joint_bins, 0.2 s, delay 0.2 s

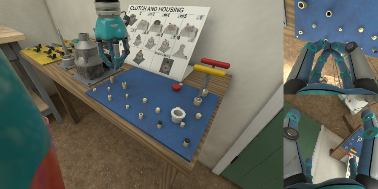R joints 121 70 -77 96 127 -109 -32, 383 -249 1301, 0 0 -100, 0 100 0, 126, tips 0 -73 123, 72 0 123, 0 72 123, -72 0 123. L joints 66 94 -84 130 -96 67 33, 323 385 929, 1 1 -100, 94 -34 0, 7, tips 0 10 123, 11 0 124, 0 -10 123, -10 0 123. Torso joints 481. Base. Head 47 37. Camera 135 64 1088, 54 58 -61, 73 -68 0

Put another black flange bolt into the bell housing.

128 128 128 128 128 128 128 255 128 128 128 128 128 128 128 128 128 128 128 128 129 146 134 106 150 135 49 0 128 128 128 128 128 128 128 128 128 128 128 128 128 128 128 128 128 128
